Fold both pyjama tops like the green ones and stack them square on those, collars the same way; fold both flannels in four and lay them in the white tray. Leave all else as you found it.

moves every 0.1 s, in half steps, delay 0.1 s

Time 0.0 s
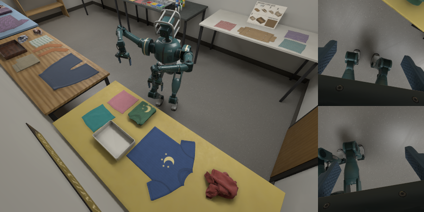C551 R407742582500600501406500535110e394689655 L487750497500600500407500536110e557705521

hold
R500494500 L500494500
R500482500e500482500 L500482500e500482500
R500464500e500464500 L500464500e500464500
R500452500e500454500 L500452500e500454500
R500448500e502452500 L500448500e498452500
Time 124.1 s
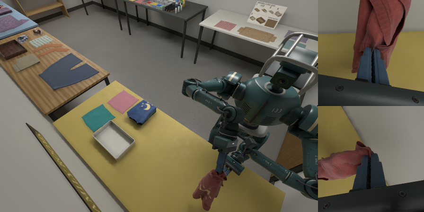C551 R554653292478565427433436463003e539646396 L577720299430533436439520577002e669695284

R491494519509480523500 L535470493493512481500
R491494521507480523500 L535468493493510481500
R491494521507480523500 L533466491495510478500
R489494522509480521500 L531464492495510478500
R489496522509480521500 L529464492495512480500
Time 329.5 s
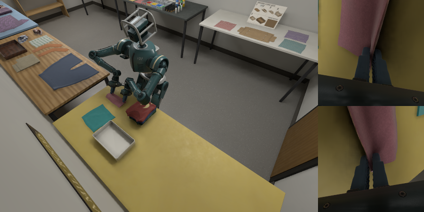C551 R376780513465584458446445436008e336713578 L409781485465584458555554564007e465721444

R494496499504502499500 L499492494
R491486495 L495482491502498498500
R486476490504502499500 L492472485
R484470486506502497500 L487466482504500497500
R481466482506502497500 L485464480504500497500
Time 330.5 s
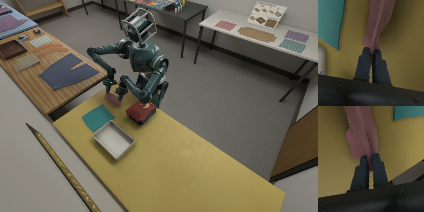C551 R369768506468588464444452433009e335705578 L403767477468587463556549566006e467713440

R474472475504502497500 L478472471
R474474471504500497500 L478474469502500498500
R472480472504500497500e501478490 L477478467504498497500
R472482470 L475482467
R472486470504502499500 L473486467502500498500
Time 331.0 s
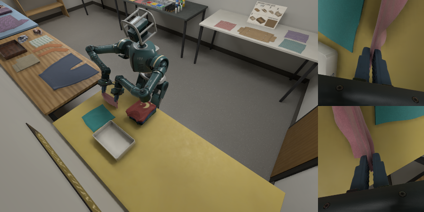C551 R362761497470589466442455432009e334698576 L395761469471589465557545568006e468707439

R472490470 L475490467
R474492475 L480492470502500498500
R481494482500500498500 L485494478
R489498491 L492496487
R494500497
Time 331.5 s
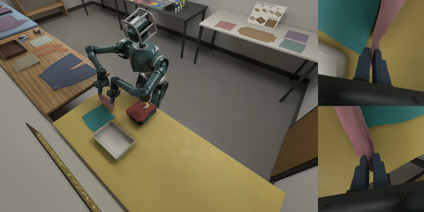C551 R357759492472590467442457431009e335697573 L391759463472590467558544569006e468706439

hold
hold
hold
hold
hold
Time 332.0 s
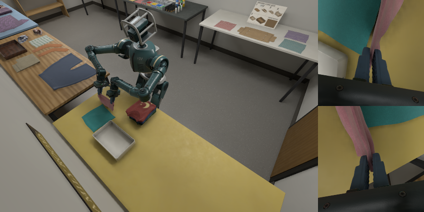C551 R357759491472590467442457431009e335698573 L390759463472590467558544569006e468706439

hold
hold
hold
R498500502502502502500
hold
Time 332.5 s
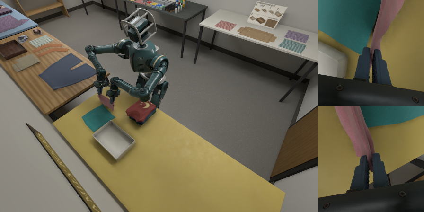C551 R357759491472590467442457431009e335698573 L390759463472590467558544569006e468706439

hold
L500500498
hold
L502500498
hold
R498502500 L502504498
R498510500498500502500 L502512500496500501500
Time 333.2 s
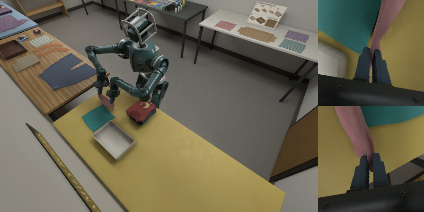C551 R357759492471590468442457431009e335697573 L390759463472590467558544569006e468706439

R501518504496500503500 L503520504494500503500
R505522507495502505500 L505524507495500505500
R512522515495502505500 L512522513495498505500
R517516522495500505500 L519516522
R520514528495500505500 L522512527496500503500
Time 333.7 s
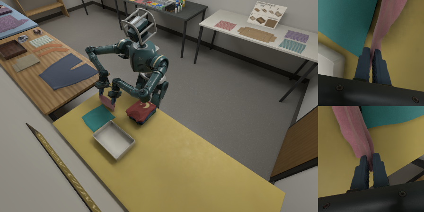C551 R358764493468588465443453433009e335700574 L392764464469588463557548567006e468709439

R520514528 L524514527496500503500
R520512526498500502500 L524514525496500503500
R522512525499500504500 L521510523496500503500e500504500
R519510524 L519508522496500503500e496502503
R513508518498502502500 L514506516e496504503
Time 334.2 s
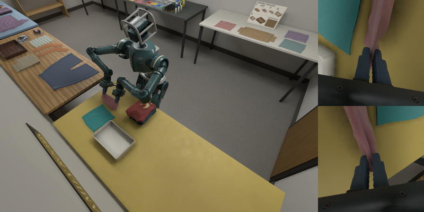C551 R364767500466586461445448435008e335703576 L398767471467586460555552565006e468711440

R508506511 L512506511498500500500e496504503
R503502506
R500500502500500500500
L500500500
hold
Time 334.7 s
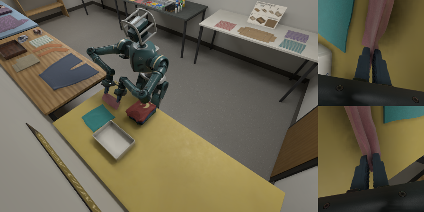C551 R367768503465585460445447435008e335705577 L400768474466585459555553565006e467712440

R500500502 L502500502
R503502506 L505502505
R508506511498500502500 L510504511500500502500
R512510516 L514508516
R517512520 L517512520
R517514522498500500500 L517514522498500500500
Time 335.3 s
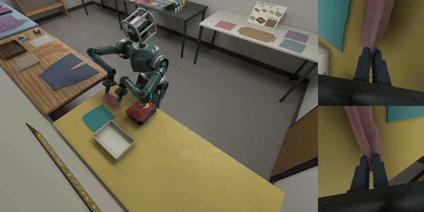C551 R368769505465584459446446436008e335706578 L402769476465585459554553565006e467713441

R515516522e502506502 L517514522
R515516520 L517514520
R517518518 L517516518
R517520520 L517520518
R515520518 L515520518
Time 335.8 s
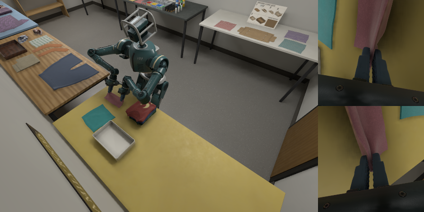C551 R373773510465584458446445436008e335709578 L406773482465584459554554564006e466717442

R512522516 L514520516
R510522515 L512520515
R510518511 L510518511
R505512507 L507512505
L502506502
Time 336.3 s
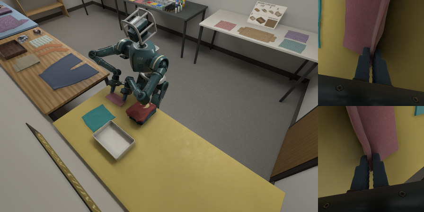C551 R376778514465584458446445437008e336713578 L410779486465584459554554564006e465721444

R498504502
hold
R498502500
R498502500502500502517 L502500500500500500518
hold
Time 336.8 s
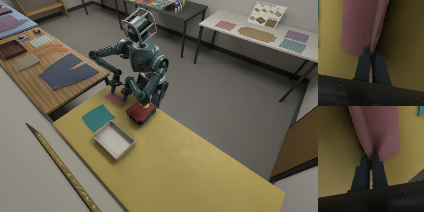C551 R377779515465584458446445436007e336714578 L410779487465584459554554564006e465722444

L502500498
hold
hold
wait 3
R505490505503500495500 L503490506504500497500
R512478511511500488500 L508478513511500492500
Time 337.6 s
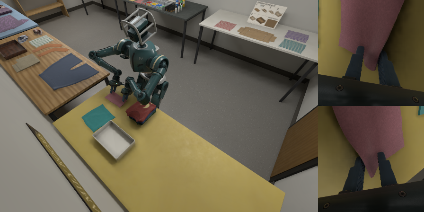C551 R377779515464584459446446436024e336714578 L410779486465584459554554564024e465722444

R512466513516500484500 L510468515516498488500
R510462511520500481500 L510462513520494485503
R504462512520500483500 L504462512524488485500
R495464509520500483500 L497464510524484487506
R491468507520500483500 L495472509523480489500e498490498
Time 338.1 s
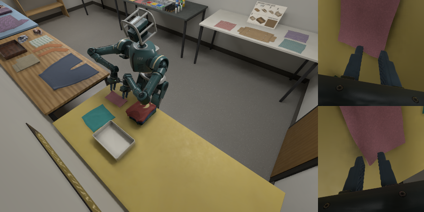C551 R379771518476593472440463429024e335706580 L412771490476593472556537574027e466719443

R489470506518500485503 L493478507521478491505
R486474504513502490500 L491484507515474494500
R484478502507502493500 L489490508510472499504
R480480503503502495500 L487492510508470499500
R476480501503502495503 L487492510508468499505e481496509
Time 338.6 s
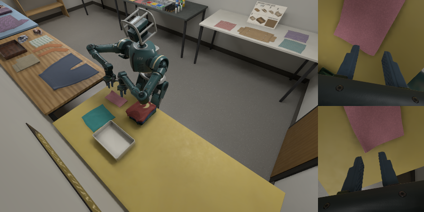C551 R376763519487598485436480426027e334699584 L410765492487598484539520590040e464718443

R473480498505502495500 L485494510508468499500e483494506
R471482496505500495500 L483494510508470499505e483496508
R469484496505500495500 L481494511508470499500e481490509
R469484494503502495504 L481496511508468499505e481482507
R469484492504502497500 L481496511508468501500e485488506
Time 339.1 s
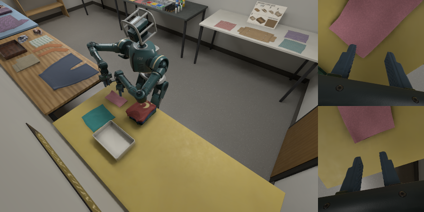C551 R368758519491599489435486426030e334697589 L406763495493599488512513599050e459717446

R469486492506502497500 L481496511508470501505
R469486492505502495500 L483498510508470499500
R469486492503500495504e501490504 L483498510508470499505
R470488490503500495500e500486500 L485500508506468499500
R470490490504502497500e501492492 L487500508506468499505
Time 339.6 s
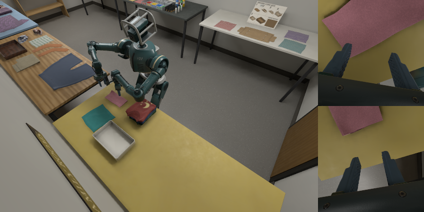C551 R359754517495600493433491426038e334695590 L401763498496600494482505598065e456717448

R470488488504504497500 L487502508504468499500
R472488486504504497504 L487506508504468499505
R472488484 L487508508502468500500
R472490484502502498500 L489510508502470500505
R469492482502502498500 L489512508502470500500
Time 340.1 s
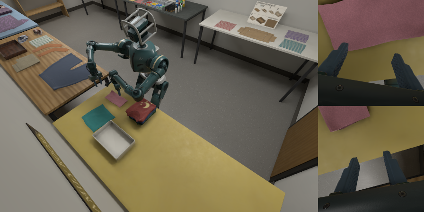C551 R351751513497600497431496428042e334693588 L397764500498600497453502588075e453719452

R469492480504502497503 L489514508504468499505
R469492478504502497500 L489516508504468499500
R469492478502504498500 L491516505502470500503
R475494481 L493514505502474500500
R484496486502502500500 L495510505502482500500
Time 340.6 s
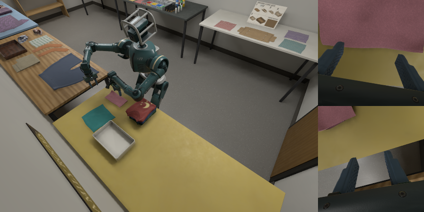C551 R343749508500600499429499429045e334693583 L394767502500600499430501571088e451723455

R491498493
R495500497500500500500 L498500500500498500500
R500500500 L500500500
hold
R500500500 L500504498
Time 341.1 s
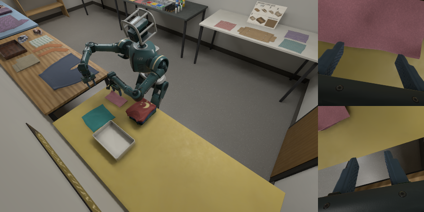C551 R340749506500600500429500430045e334693581 L394769503500600500424500565088e451725455

L500516498
L502530498
L502536498
L502538498
L500538498e506510501
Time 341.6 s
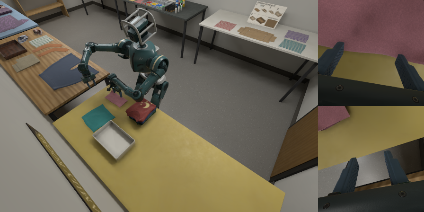C551 R340749506500600500429500430045e334693581 L394774502500600500424500565088e452727456

L500534498
L500520498
hold
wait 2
L500502500
L500506500
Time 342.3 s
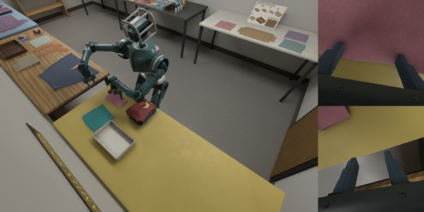C551 R340749506500600500429500430045e334693581 L394781502500600500424500565088e453729456

hold
L500506500
hold
L500506500
L500508500502498500495
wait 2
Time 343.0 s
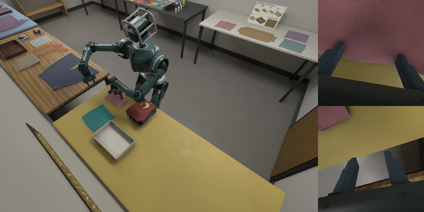C551 R341749506500600500429500430045e334693581 L394781502500600500424500565087e453730456

L502508500
L502508500500500500494
hold
hold
L500510500
L500508500500500500495
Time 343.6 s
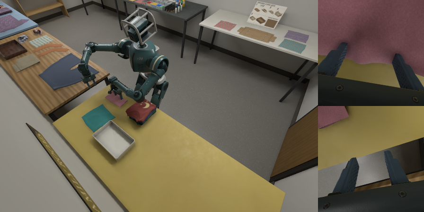C551 R341749506500600500429500430045e334693581 L394782502500600500424500564078e453730456

hold
hold
hold
L502510500502500498495
hold
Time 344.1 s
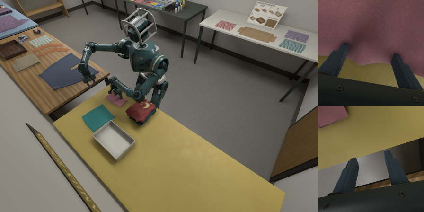C551 R341749506500600500429500430045e334693581 L394782502500600499424500564069e453730456

L500508500
L500508500500500500500
L502508500500500500494
hold
hold
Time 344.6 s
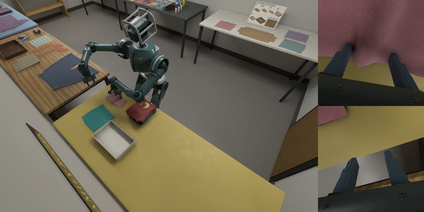C551 R341749506500600500429500430045e334693581 L394782501500600500424500565063e453730456

hold
L500510500500500500495
hold
L502508502
hold
L502510500502500498494
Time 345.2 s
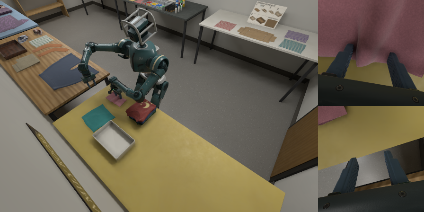C551 R341749506500600500429500430045e334693581 L394782502500600499424500565058e453730456

hold
L500508500
hold
L502508500500500500495
hold
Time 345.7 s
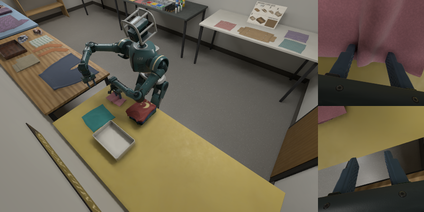C551 R341749506500600500429500430045e334693581 L394782502500600500424500565049e453730456

L502510500
hold
L502508500502500500495
hold
L500510502
hold
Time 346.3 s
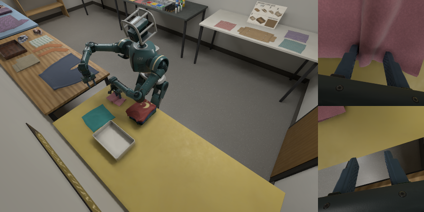C551 R341749506500600500429500430045e334693581 L394782501500600500424500565044e454730456

L500508500500500498494
hold
L502510500
hold
L502508500500500500495
hold
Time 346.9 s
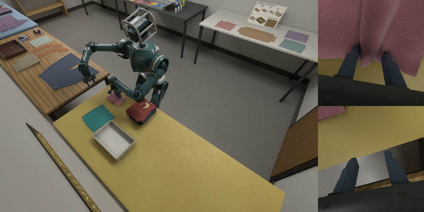C551 R341749506500600500429500430045e334693581 L394782502500600500424500565039e453730456

hold
hold
L502510500502500500494
hold
hold
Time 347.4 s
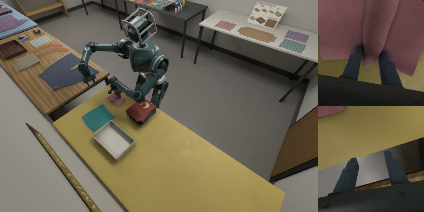C551 R341749506500600500429500430045e334693581 L394782501500600500424500565029e453730456

hold
L500508500500500498494
hold
hold
L502510500
L502510500500500500494
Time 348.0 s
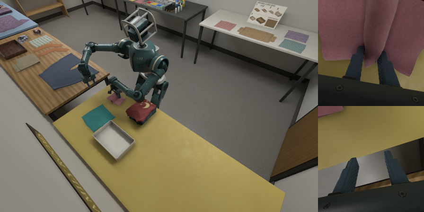C551 R341749506500600500429500430045e334693581 L394782501500600500424500565024e453730456

hold
hold
L500508502
L500508502502498500493
hold
L502510500
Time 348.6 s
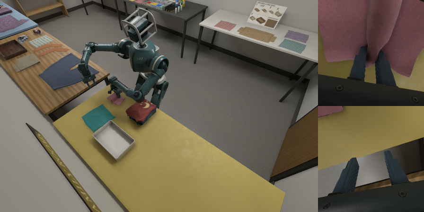C551 R341749506500600500429500430045e334693581 L394782502500600500424500565015e453730456

L502510500500500498500
L502508500500500498492
L502508500500500500492
L500510500500500500494
L500510502500500498494
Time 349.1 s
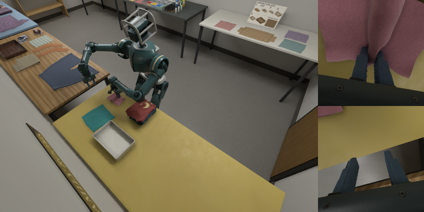C551 R340749506500600500429500430045e334693581 L394782501500600500424500564012e453730456

L502508502502500498494
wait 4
L502510500
hold
hold
L500494500500500500500
